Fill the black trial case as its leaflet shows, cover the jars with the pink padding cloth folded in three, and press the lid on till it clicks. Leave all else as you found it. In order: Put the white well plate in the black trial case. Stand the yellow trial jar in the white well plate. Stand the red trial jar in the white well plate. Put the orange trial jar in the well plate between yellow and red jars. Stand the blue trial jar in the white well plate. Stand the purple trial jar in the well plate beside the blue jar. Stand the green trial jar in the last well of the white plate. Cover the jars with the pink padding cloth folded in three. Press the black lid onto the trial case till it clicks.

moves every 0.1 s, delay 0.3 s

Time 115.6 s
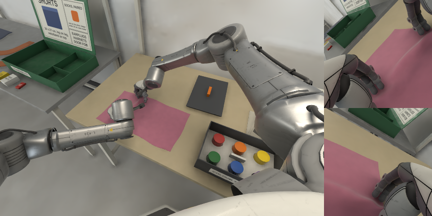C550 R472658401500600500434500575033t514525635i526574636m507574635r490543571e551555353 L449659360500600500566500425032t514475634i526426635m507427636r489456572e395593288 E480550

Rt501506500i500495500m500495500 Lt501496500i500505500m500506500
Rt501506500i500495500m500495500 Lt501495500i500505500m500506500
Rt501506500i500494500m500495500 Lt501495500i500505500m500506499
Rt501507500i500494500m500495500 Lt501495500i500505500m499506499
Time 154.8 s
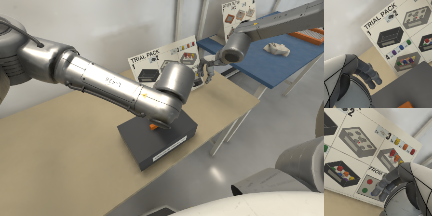C550 R553618397500600500468500595040t514523634i526579636m507578635r489544571e613516326 L496607340500600500559500419059t512487634i525411635m506411635r489457571e425534312 E480550

hold
hold
hold
hold
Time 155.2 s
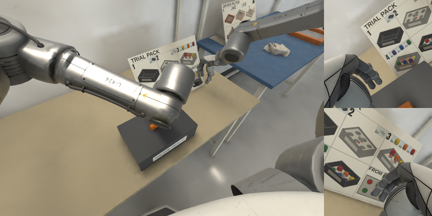C550 R553618397500600500468500595040t514523634i526579636m507578635r489544571e613516326 L496607340500600500559500419059t512487634i525411635m506411635r489457571e425534312 E480550

done
